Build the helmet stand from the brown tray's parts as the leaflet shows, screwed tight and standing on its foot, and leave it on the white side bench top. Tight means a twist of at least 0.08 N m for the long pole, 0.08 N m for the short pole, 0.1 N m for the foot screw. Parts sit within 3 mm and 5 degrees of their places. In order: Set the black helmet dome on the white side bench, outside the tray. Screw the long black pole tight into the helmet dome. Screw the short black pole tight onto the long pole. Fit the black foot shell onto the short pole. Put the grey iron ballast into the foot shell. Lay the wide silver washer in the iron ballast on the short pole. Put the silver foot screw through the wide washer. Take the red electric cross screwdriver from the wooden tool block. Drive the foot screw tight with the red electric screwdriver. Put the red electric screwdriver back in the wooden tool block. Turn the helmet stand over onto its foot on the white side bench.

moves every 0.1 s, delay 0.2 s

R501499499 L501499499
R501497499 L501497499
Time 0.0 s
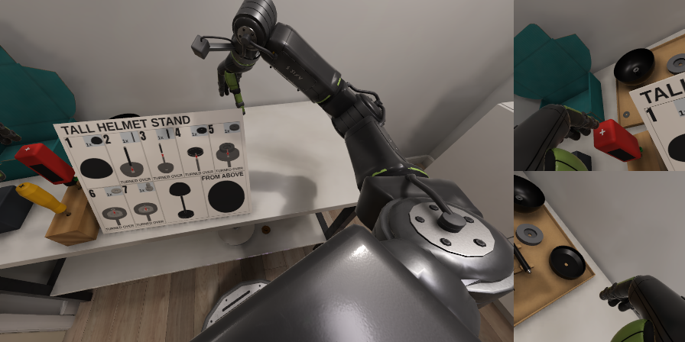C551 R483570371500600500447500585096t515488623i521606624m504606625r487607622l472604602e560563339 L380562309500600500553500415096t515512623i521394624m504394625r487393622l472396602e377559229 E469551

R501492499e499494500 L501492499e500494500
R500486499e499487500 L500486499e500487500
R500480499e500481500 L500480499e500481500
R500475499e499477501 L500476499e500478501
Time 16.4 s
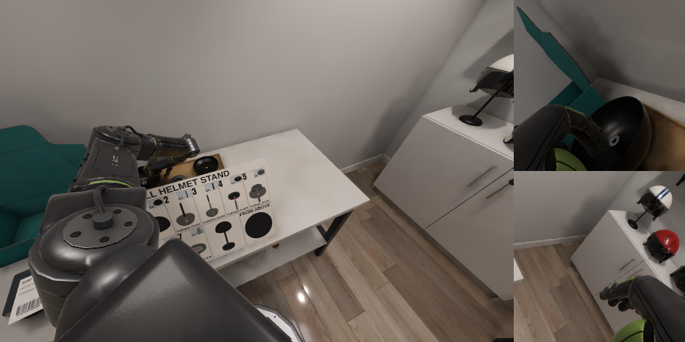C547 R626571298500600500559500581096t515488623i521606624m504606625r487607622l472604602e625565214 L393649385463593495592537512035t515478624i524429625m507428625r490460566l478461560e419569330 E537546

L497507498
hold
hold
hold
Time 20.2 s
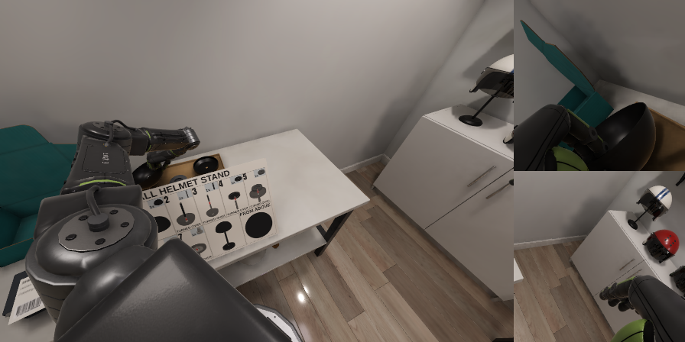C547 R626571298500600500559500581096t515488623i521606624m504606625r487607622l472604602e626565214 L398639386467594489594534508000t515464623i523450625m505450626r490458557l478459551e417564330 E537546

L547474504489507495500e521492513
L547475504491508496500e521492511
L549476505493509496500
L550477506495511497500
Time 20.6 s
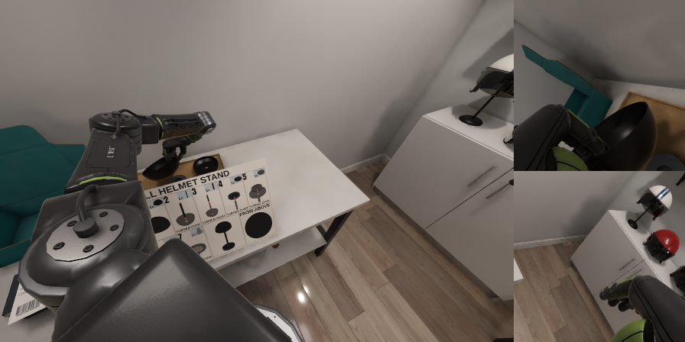C547 R626571298500600500559500581096t515488623i521606624m504606625r487607622l472604602e625565214 L418628388474593475597526495000t515464623i523450625m505450625r490458556l478459551e423561334 E537546

L550479506496512497500
L551480505497513498500
L552481505498514498500m500510494r499499500
L553483503499514499500e530492509
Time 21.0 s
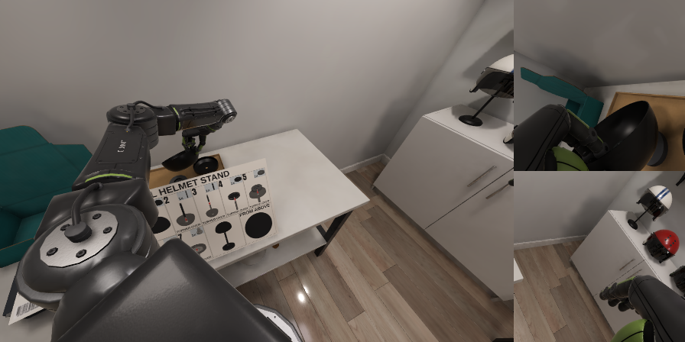C547 R626572298500600500559500581096t515488623i521606624m504606625r487607622l472604602e625565214 L439620391475592471596519478000t515464623i523451625m505449626r490458556l478459551e432559338 E537546

L552485501500515500500e530491508
L548488499500514500500e530492507
L541491498501512501500e527491505
Re500500500 L540494496501512501500e529487504
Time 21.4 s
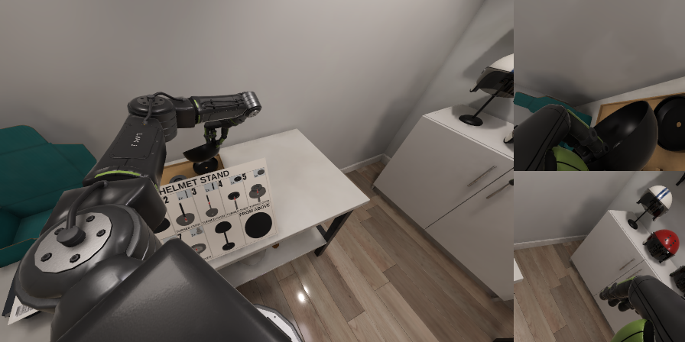C547 R626571298500600500559500581096t515488623i521606624m504606625r487607622l472604602e625565214 L461613393471592475589517458000t515464623i523451625m505450625r490457556l478459551e444555342 E537546

L546496493501514502500e534482502
L551497491502516502500e537485501
L554500488503517503500e537493499
L552504485503517503500e535501498
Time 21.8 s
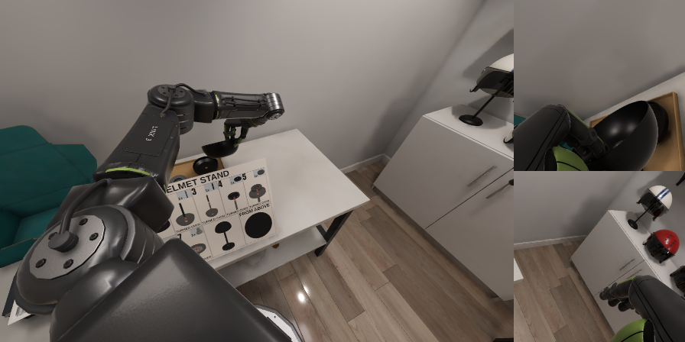C547 R626571298500600500559500581096t515488623i521606624m504606625r487607622l472604602e625564214 L480611392465592482579518441000t514464623i523451625m505449625r489457556l478459551e455550344 E537546

L551507483504517502500e534504497
L550511481504517501500e534507496
L549514479504516501500e533509494
L546516477504516500500e532511494
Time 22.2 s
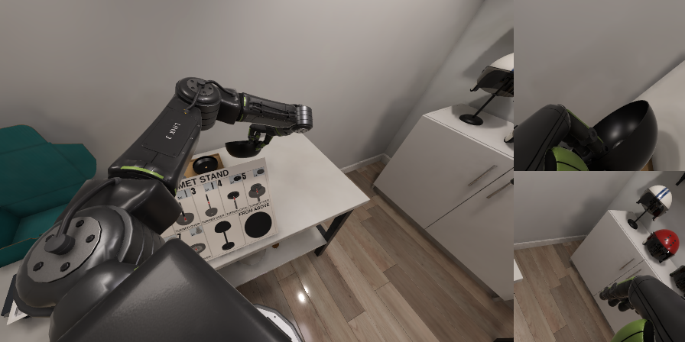C547 R626570298500600500559500581096t515488623i521606624m504606625r487607622l472604602e625564214 L502612387459591496561524424000t514464623i523451625m505450625r489457556l478459551e470548343 E537546

L544519474504516499500e530511493
L542519473504515498500
L540521471504514497500
L538520469504514496500
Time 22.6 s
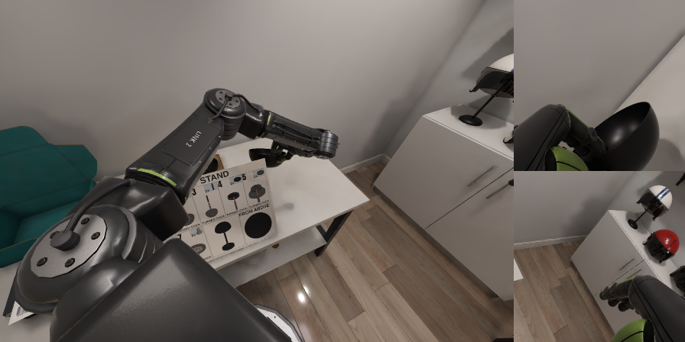C547 R626572298500600500559500581096t515488623i521606624m504606625r487607622l472604602e624565214 L523620379459591511541529414000t514464623i523451625m505449625r489457556l478459551e483553341 E537546

L536522468504513495500e525514488
L534523467504512493500e522518488
L532523465504512492500
L528524463504511491500
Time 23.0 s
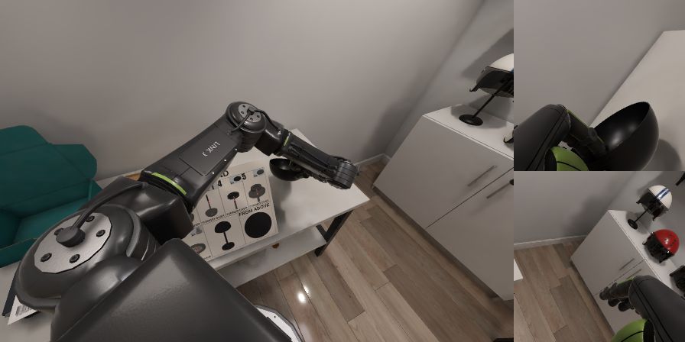C547 R626571298500600500559500581096t515488623i521606624m504606625r487607622l472604602e624564214 L540630367467592524524532409000t514464623i523451625m505449625r489457556l478459551e493559336 E537546

L526524462504509489500t504486496m500511494
L521524465504507489500
L515523473503505491500e514518486
L508522484502503494500
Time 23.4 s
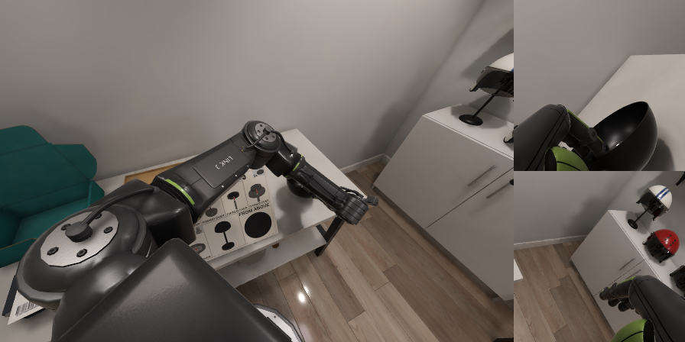C547 R626571298500600500559500581096t515488623i521606624m504606625r487607622l472604602e624564214 L554640352484593533514535408000t514464623i523451625m504450625r489457556l478459551e501568331 E537546

L502521493501502497500i498509496
L499518499
L498514500t502485495
L498509500
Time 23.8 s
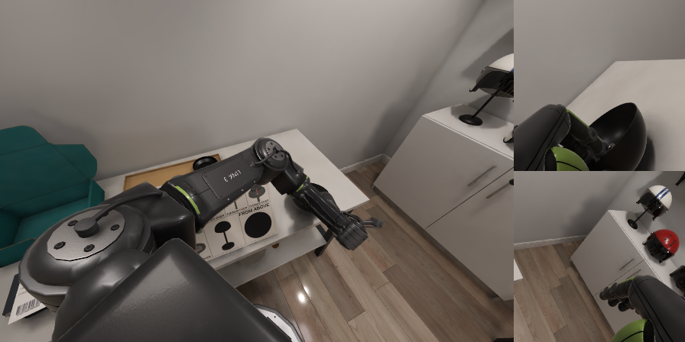C547 R626571298500600500559500581096t515488623i521606624m504606625r487607622l472604602e624564215 L559651344495593537513537408000t516465624i523450625m502453624r489457556l478459551e504575327 E537546

hold
hold
Lt501484494
hold
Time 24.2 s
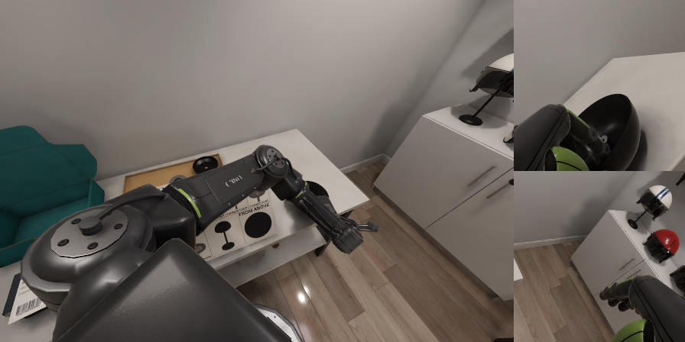C547 R626571298500600500559500581096t515488623i521606624m504606625r487607622l472604602e624564214 L559655344495593537513537408000t516465624i524451625m503454624r489457556l478459551e505578325 E537546

hold
hold
L498499500
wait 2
L498499500
Lt500484495i497509496
Lt500488496i498507497m502506496
L499499500t500496499i499502499m501502499
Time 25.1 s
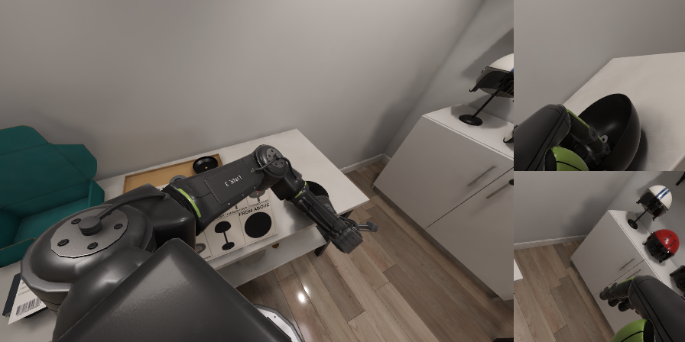C547 R626571298500600500559500581096t515488623i521606624m504606625r487607622l472604602e624564214 L559655344495593537513537408000t515465624i524451625m503454624r489457556l478459551e504578325 E537546

Lt500501500i500499500m500499500
Lt500503500i500496500m499497500
Lt500504500i501495500m498495500
Lt500509500i500487500m499485501r500502503l500500503
Lt500506500i500487501m500486501r501503504l500501503
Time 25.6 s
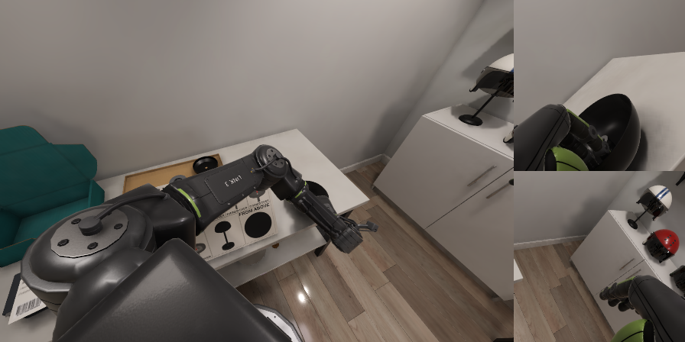C547 R626571298500600500559500581096t515488623i521606624m504606625r487607622l472604602e624564214 L559655344495593537513537408003t515468624i523449625m502451624r489457556l478459551e504578325 E537546

Lt500501500m503490501r500502507l501502505
Lm504495500l501501503
Lm503498500r500500504
Lt500499500m502499500l500500502
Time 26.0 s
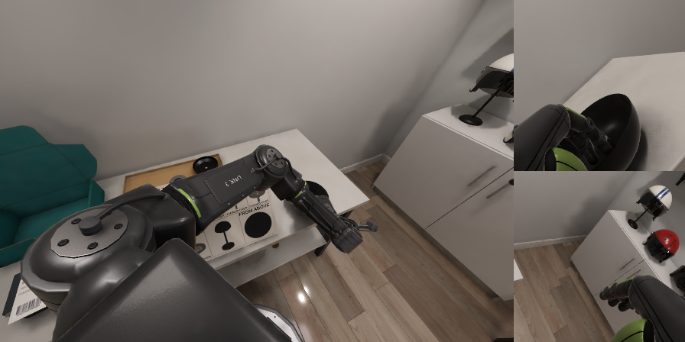C547 R626571298500600500559500581096t515488623i521606624m504606625r487607622l472604602e624564214 L559655344495593537513537408023t515473624i524435625m503436625r490460562l478460555e504578325 E537546

Lr500500502
Ll500500502
hold
Ll501500501
hold
Rr500499500
Ri501500500m501500500r500480501l501492504 Ll500501501
Ri502500500m502500500r501448487l503463506
